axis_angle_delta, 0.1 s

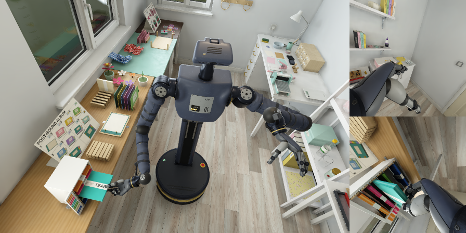R 493 -471 147, 38 -88 28, 2 -29 -96, 10, tips 15 34 125, 24 60 125, 6 59 125, -10 43 56, -22 42 51. L 493 330 596, 78 -23 -58, -41 -89 -20, 96, tips 15 12 123, 21 -106 124, 4 -106 125, -13 -107 122, -28 -104 102. Base. Camera 913 -123 1263, -68 -1 -74, -10 99 8

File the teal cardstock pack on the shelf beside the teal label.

right position: -0.2 -2.0 0.0; rotation: -0.99 0.03 -0.13 0.3; gripper: 0.0; thumb: 0.1 1.9 -0.7; index: -0.1 -0.9 -0.2; middle: 0.0 -0.7 -0.3; ring: 0.0 0.0 0.0; little: 0.0 0.0 0.0
left position: 0.0 0.0 0.0
base: 0.0 0.0 0.0
